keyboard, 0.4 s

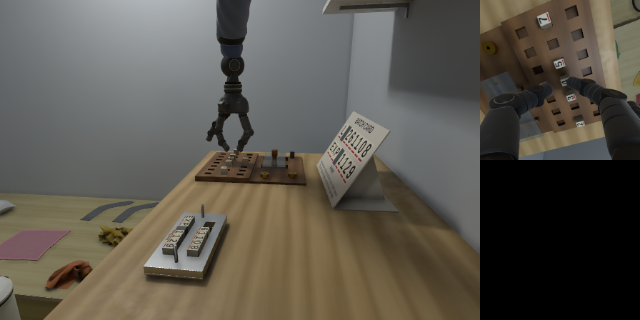R -24 238 1030, 0 100 -1, -85 0 52, 71, tips 0 -24 176, 15 20 178, -15 118 160. Base. Camera 1122, 0 27 96, 100 1 0

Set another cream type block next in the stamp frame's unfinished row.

> d8 f2 w90 q1 j1
